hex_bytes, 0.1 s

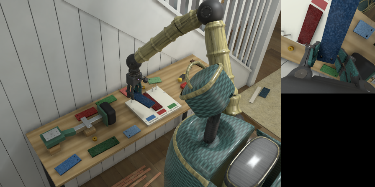R -31 1153 1259, 0 100 0, -65 0 -76, 55. Camera 1289, 0 68 74, 100 -1 0

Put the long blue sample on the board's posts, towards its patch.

84276E87B8017FB8BD981
